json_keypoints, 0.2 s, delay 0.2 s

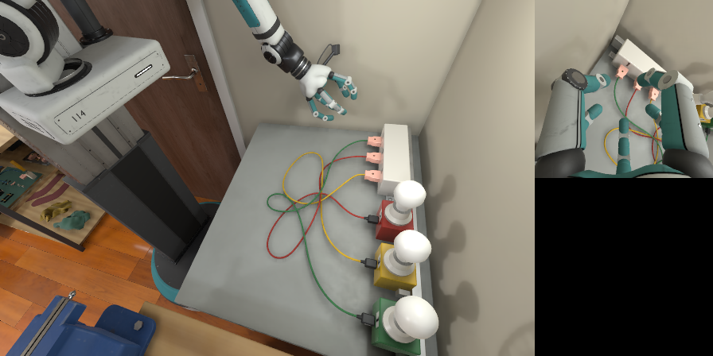R 572 435 170, 71 15 -69, -1 -98 -22, 74, tips 0 -45 147, 43 -14 147, 27 36 146, -27 37 147, -43 -14 147. Camera 743 -192 633, -40 48 -78, 86 48 -15
{"arm": {"points": [487.5, 416.7, 252.6, 572.6, 480.7, 180.0, 571.8, 389.1, 159.1], "thumb": [0.0, -44.6, 146.5], "index": [42.5, -14.0, 146.8], "middle": [26.7, 36.4, 146.5], "ring": [-26.6, 36.6, 146.6], "little": [-42.8, -14.0, 146.6]}}

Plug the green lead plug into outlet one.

{"arm": {"points": [485.4, 415.8, 260.8, 569.1, 479.9, 186.5, 568.1, 388.0, 165.8], "thumb": [0.0, -44.7, 146.5], "index": [42.4, -13.8, 146.7], "middle": [26.9, 36.4, 146.4], "ring": [-26.7, 36.7, 146.6], "little": [-42.9, -14.1, 146.5]}}
